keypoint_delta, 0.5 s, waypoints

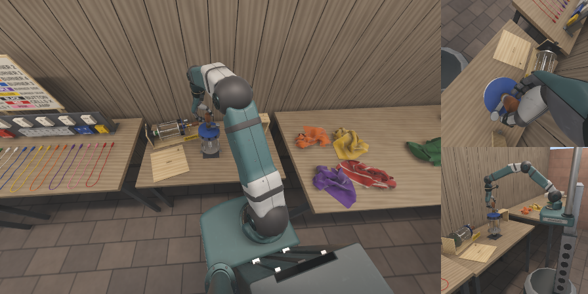R -75 576 614, 60 80 -3, -80 60 4, 49, tips 15 15 125, 21 79 125, 4 78 125. Camera 926, 0 82 58, 100 0 0

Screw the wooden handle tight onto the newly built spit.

R534500435410504674463498582t500500500i500500500m500499500
